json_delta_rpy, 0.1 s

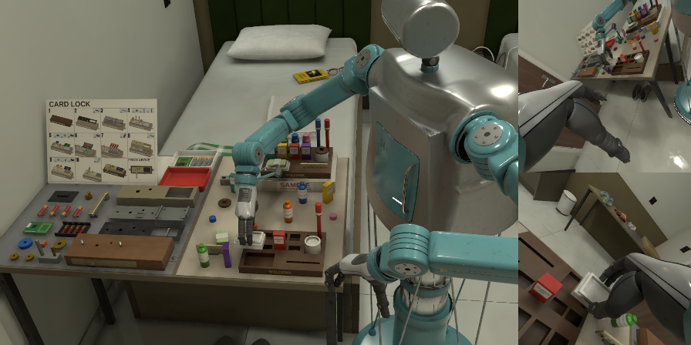R 483 -135 899, 8 5 -100, 47 88 8, 43, tips 15 16 124, 23 74 125, 6 74 125. L 376 305 1045, 0 0 -100, -47 88 0, 96, tips 15 12 123, 21 -106 124, 4 -106 125. Base. Camera 727 971 1854, -21 -80 -55, -95 31 -9

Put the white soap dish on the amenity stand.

{"right": {"position": {"x": -3.8, "y": 7.4, "z": -9.7}, "grip": 0.30}}
